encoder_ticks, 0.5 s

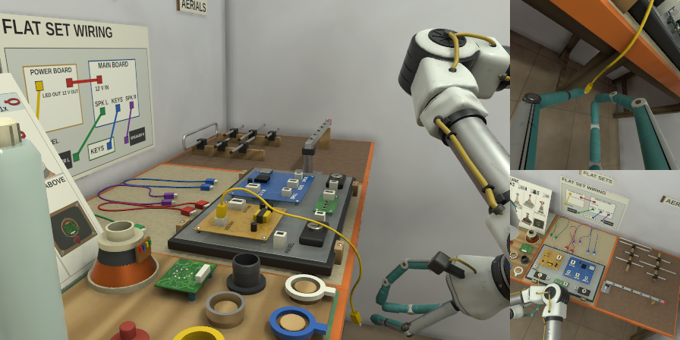R joints 116 -15 -117 103 -117 107 40, 529 61 642, 68 -40 -62, -29 -92 28, 16, tips 0 -29 200, 6 3 199, -6 3 200. Torso joints 115. Base. Camera 539 671 1042, 32 -90 -29, -94 -34 1
3366,1879,719,3220,715,3263,2503,16,0,-29,200,6,3,199,-6,3,200,115,0,0,2048

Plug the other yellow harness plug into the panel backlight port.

3346,1904,679,3173,676,3218,2486,16,0,-29,200,6,2,199,-6,3,200,115,0,0,2048
